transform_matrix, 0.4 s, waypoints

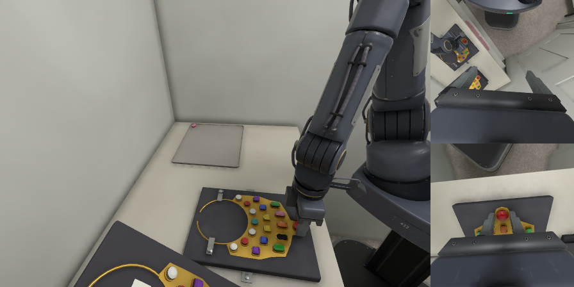R 369 -248 41, 0 0 -100, 76 65 0, 33. L 376 31 466, 0 0 -100, 0 100 0, 110. Base. Camera 722 -117 518, -50 -65 -57, -77 64 -5
right matrix: -0.652 0.758 -0.004 0.369 0.758 0.652 0.001 -0.248 0.003 -0.003 -1.000 0.041; gripper: 0.033
left matrix: -1.000 0.000 -0.002 0.376 0.000 1.000 0.001 0.031 0.002 0.001 -1.000 0.466; gripper: 0.110
base: 0.000 0.000 0.000

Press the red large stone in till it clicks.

right matrix: -0.653 0.757 -0.004 0.369 0.757 0.653 0.000 -0.248 0.002 -0.003 -1.000 0.046; gripper: 0.039
left matrix: -1.000 0.000 -0.001 0.376 0.000 1.000 0.000 0.031 0.001 0.000 -1.000 0.466
